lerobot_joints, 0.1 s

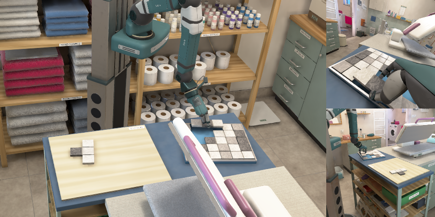R joints 24 52 129 -45 38, 502 -159 909, 34 25 -91, 60 -80 0, 26, tips 17 18 124, 15 74 126, 6 45 62. Torso joints 784. Base. Camera 908 -1768 2099, -30 77 -57, 90 42 10
{"j1.pos": 23.8, "j2.pos": 51.9, "j3.pos": 129.3, "j4.pos": -44.8, "j5.pos": 37.8, "grip.pos": 27, "thumb_x.pos": 16.9, "thumb_y.pos": 18.2, "thumb_z.pos": 124.2, "index_x.pos": 15.2, "index_y.pos": 73.9, "index_z.pos": 125.5, "middle_x.pos": 6.5, "middle_y.pos": 45.0, "middle_z.pos": 62.4, "t1.pos": 783.6, "forward.pos": 0.0, "left.pos": 0.0, "turn_left.pos": 0.0}

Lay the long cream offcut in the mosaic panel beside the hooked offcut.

{"j1.pos": 23.9, "j2.pos": 51.3, "j3.pos": 129.0, "j4.pos": -43.3, "j5.pos": 35.7, "grip.pos": 12, "thumb_x.pos": 18.9, "thumb_y.pos": 38.1, "thumb_z.pos": 120.2, "index_x.pos": 17.4, "index_y.pos": 54.7, "index_z.pos": 121.4, "middle_x.pos": 6.4, "middle_y.pos": 45.0, "middle_z.pos": 62.3, "t1.pos": 783.6, "forward.pos": 0.0, "left.pos": 0.0, "turn_left.pos": 0.0}
